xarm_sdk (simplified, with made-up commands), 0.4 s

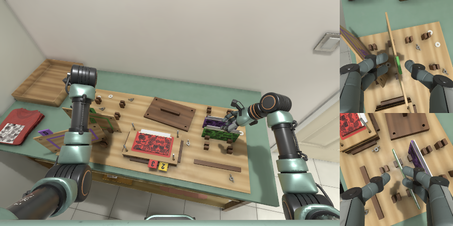R 520 -247 1000, 20 44 -88, 85 -53 -7, 20, tips 0 -19 145, 12 18 147, -12 18 147. L 587 374 1066, 23 43 -87, 90 -44 2, 29, tips 0 23 145, 12 -22 146, -12 -22 146. Base. Head 0 54. Camera 127 0 1641, 58 0 -81, 0 -100 0
right.set_servo_cartesian([519.9, -247.4, 1000.2, -175.4, -28.2, 55.9])
right.set_gripper_position(135)
right.move_thumb(0.0, -19.4, 145.1)
right.move_index(11.5, 17.9, 146.8)
right.move_middle(-11.5, 17.7, 146.6)
left.set_servo_cartesian([586.9, 374.4, 1065.9, 178.8, -29.0, 64.2])
left.set_gripper_position(193)
left.move_thumb(0.0, 23.4, 145.1)
left.move_index(11.5, -22.3, 146.2)
left.move_middle(-11.5, -22.3, 146.2)
base.move(0.0, 0.0, 0.0)
head.move(0.0, 54.4)

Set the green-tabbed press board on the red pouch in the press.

right.set_servo_cartesian([519.7, -247.5, 1000.2, -175.3, -28.3, 55.9])
right.set_gripper_position(137)
right.move_thumb(0.0, -19.5, 145.1)
right.move_index(11.5, 17.5, 146.8)
right.move_middle(-11.5, 17.8, 146.5)
left.set_servo_cartesian([596.9, 393.1, 1061.6, 180.1, -30.1, 78.8])
left.set_gripper_position(194)
left.move_thumb(0.0, 23.9, 145.1)
left.move_middle(-11.5, -22.4, 146.1)
base.move(0.0, 0.2, 0.0)
